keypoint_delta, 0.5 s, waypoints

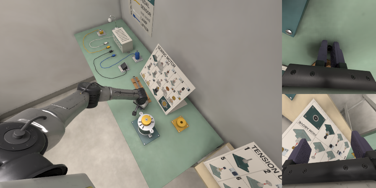R 479 623 -311, 12 98 13, -99 13 -2, 94. L -2 899 391, -1 100 0, -82 -1 58, 12. Base. Head 45 61. Camera 1731, 0 88 48, 100 0 0

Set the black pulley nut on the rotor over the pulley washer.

L506356465507501490493501514 B500500500
